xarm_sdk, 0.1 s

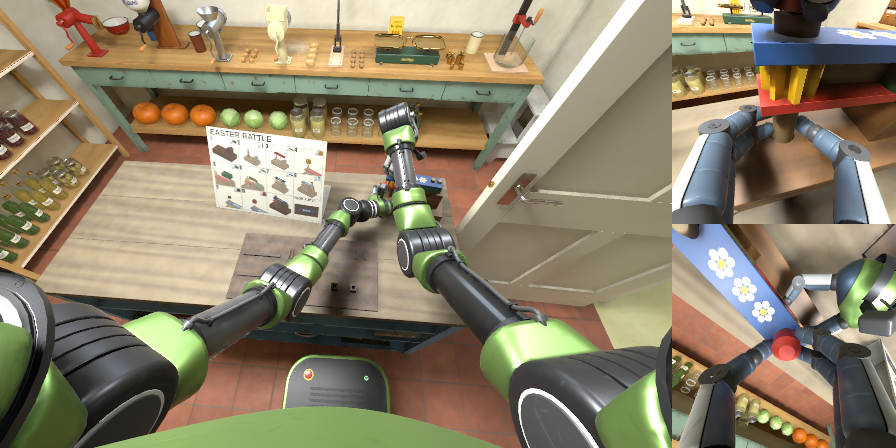R 743 -166 181, 0 0 -100, -73 68 0, 20, tips 0 -18 145, 12 20 146, -12 18 146. L 736 -161 77, 85 -40 -34, -43 -90 -1, 19, tips 0 19 145, 12 -17 145, -12 -17 145. Base. Camera 105 3 820, 54 3 -84, 6 -100 0
right.set_servo_cartesian([743.0, -165.8, 181.1, 179.9, 0.0, -133.0])
right.set_gripper_position(135)
right.move_thumb(0.0, -18.2, 144.6)
right.move_index(11.5, 19.6, 146.1)
right.move_middle(-11.5, 18.2, 145.9)
left.set_servo_cartesian([735.6, -161.4, 77.1, -179.0, -70.1, -26.2])
left.set_gripper_position(131)
left.move_thumb(0.0, 19.3, 144.6)
left.move_index(11.5, -17.4, 145.5)
left.move_middle(-11.5, -16.9, 145.3)
base.move(0.0, 0.0, 0.0)

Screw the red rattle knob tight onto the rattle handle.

right.set_servo_cartesian([743.2, -165.3, 182.1, 179.9, 0.0, -135.0])
right.set_gripper_position(37)
right.move_thumb(0.0, -4.6, 139.7)
right.move_index(11.5, 7.3, 142.1)
right.move_middle(-11.5, 7.8, 142.2)
left.set_servo_cartesian([735.8, -161.2, 77.0, -179.1, -70.1, -26.1])
left.set_gripper_position(29)
left.move_thumb(0.0, 1.2, 137.6)
left.move_index(11.5, -0.8, 138.6)
left.move_middle(-11.5, -2.0, 139.5)
